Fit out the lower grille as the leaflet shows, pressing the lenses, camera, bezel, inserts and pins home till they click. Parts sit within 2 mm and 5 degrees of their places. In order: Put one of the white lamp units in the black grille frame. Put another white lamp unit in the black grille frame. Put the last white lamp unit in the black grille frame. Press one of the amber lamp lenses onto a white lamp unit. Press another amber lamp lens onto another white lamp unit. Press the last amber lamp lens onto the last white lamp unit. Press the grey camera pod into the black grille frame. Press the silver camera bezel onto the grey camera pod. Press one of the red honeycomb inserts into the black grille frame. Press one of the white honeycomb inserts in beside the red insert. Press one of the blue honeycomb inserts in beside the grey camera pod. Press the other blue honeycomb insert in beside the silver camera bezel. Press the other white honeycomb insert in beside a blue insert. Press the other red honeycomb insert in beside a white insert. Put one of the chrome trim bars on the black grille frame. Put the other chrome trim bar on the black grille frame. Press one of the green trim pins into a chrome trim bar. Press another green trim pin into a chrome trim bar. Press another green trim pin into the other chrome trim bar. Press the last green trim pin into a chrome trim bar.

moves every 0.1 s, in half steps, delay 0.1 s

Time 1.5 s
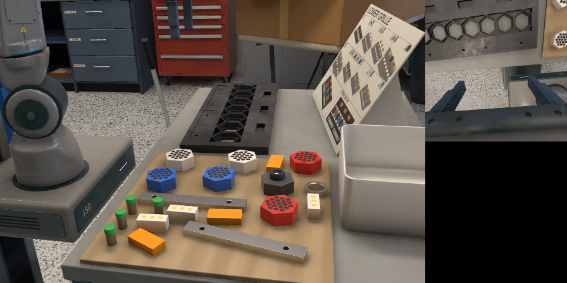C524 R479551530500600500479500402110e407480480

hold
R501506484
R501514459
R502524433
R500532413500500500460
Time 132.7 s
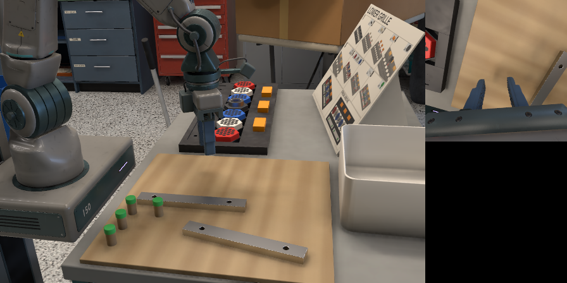C524 R492596455501600501520500402038e425482468

R478498411500538500500
R478500413500538500500
R478504414498538500500
R481512428498530500500
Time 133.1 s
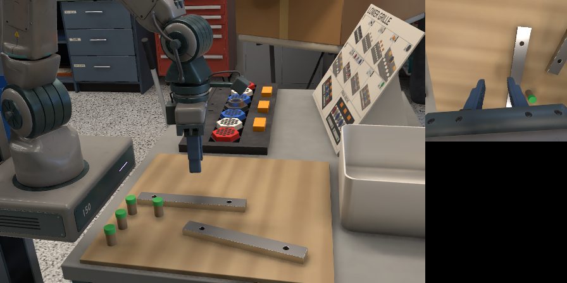C524 R488595436500600501492501400038e424483464

R488522453498520500500
R496522478500510500500
R499512492
hold
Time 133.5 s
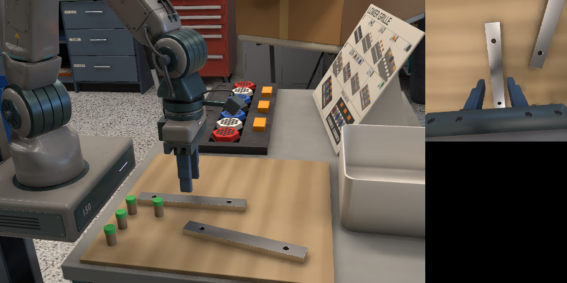C524 R486599428500600500479500402038e426484460

hold
hold
R500512500
R500524500
R500530500
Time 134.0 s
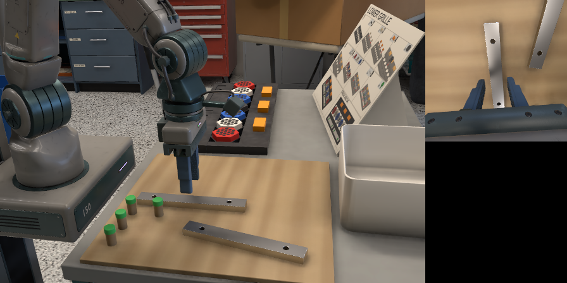C524 R486600427500600500480500402038e427484459

R500530500
R498528500
R500524500
R500514500
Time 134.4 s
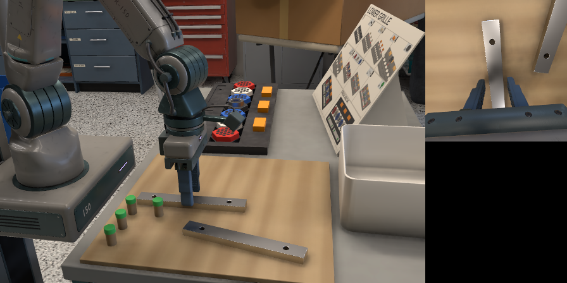C524 R486606427500600500480500402038e431486457

R500506500
hold
hold
R500500500500500500462
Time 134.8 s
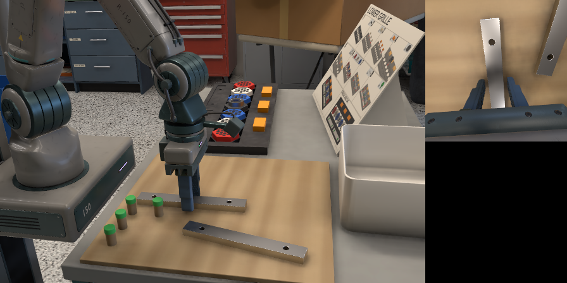C524 R486608427500600500480500402038e432486456

hold
R500502500
hold
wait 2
R500474500
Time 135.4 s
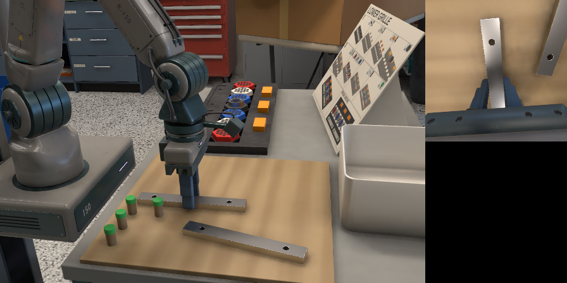C524 R486608427500600500480500402025e432486456

R501446506500498500500
R504434536500488500500
R506442568500478500500
R509462594500470500500
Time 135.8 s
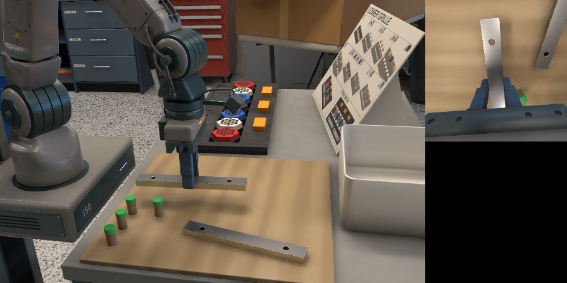C524 R486598432500600500485500401025e426484460

R509482606500468500500
R512496610500466500500
R510500612502466500500
R510500612502466500500
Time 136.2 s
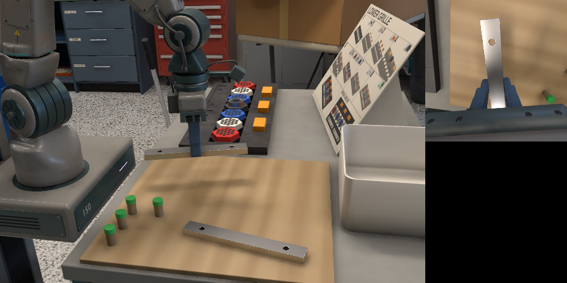C524 R488594454500600499509499400025e421482469

R510500610502468500500
R512500610500468500500
R512500610500466500500
R510500612500466500500
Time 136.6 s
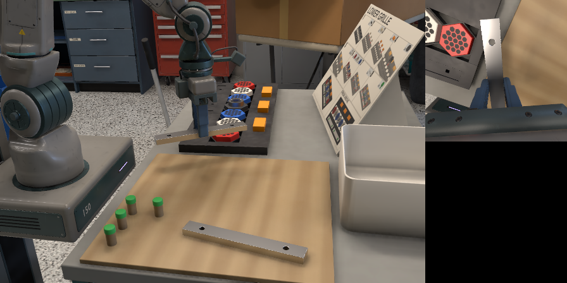C524 R490595478501600499533499406025e420481473

R510500610502466500500
R510498610502466500500
R512500610500466500500
R512500612500468500500
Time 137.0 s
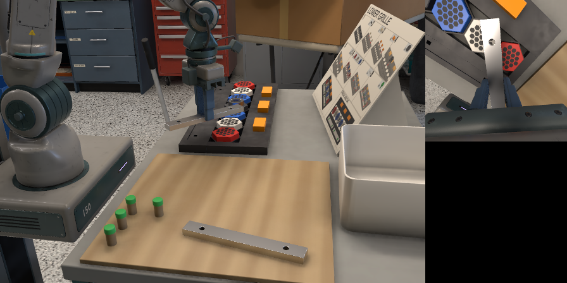C524 R492594501501600500555499417025e425482476

R510500612500468502500e552516509
R510500610502466500500
R510500610502466500500
R510500612500466500500
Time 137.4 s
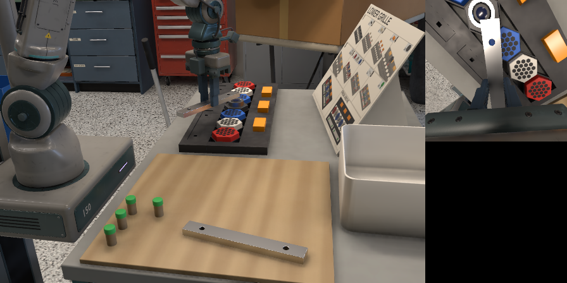C524 R494594525500600500574500433025e436486478

R510502610500466500500
R510502610500466500500
R510500610500466500500
R510500610500468500500
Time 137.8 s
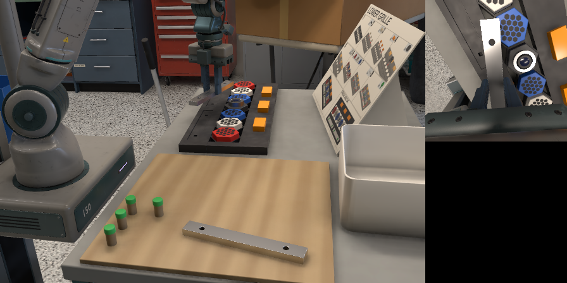C524 R495594548500600499588500453025e448491486

R509504608502468500500
R508516602502468500500
R508528590500470500500
R506538558500478500500
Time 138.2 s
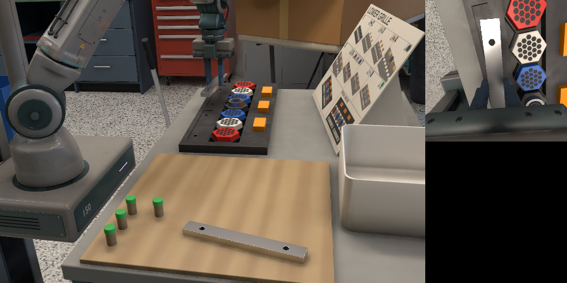C524 R497597570500600500597500475025e459501498

R502538524502488500500
R501522504
hold
hold
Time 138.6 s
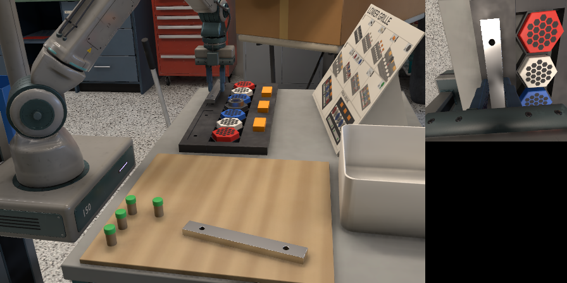C524 R498603576500600500598500483025e464507504

R500500498
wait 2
R498502500
R498508500502500500500
R498514500
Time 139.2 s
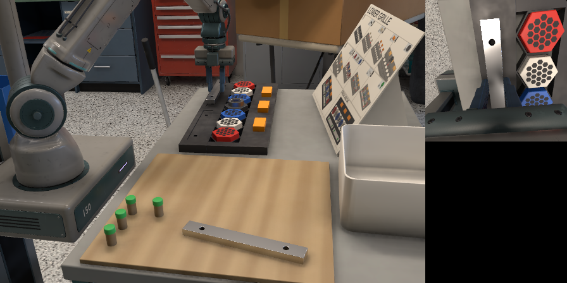C524 R498603576500600500598500483025e464507504

R500518498
hold
R500504500
hold
hold
